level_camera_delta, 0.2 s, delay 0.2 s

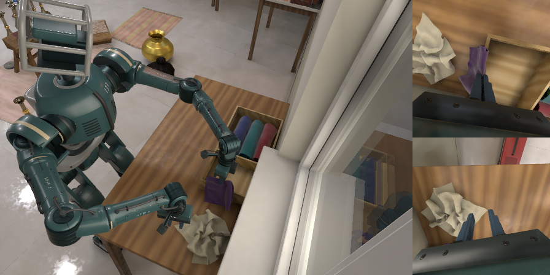R -48 984 433, -1 100 0, -98 -1 18, 31. L 125 987 625, -3 100 -8, 39 8 92, 3. Base. Camera 1102, 5 76 65, 100 -6 0

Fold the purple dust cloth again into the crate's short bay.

R500500500 L508510520497500501501
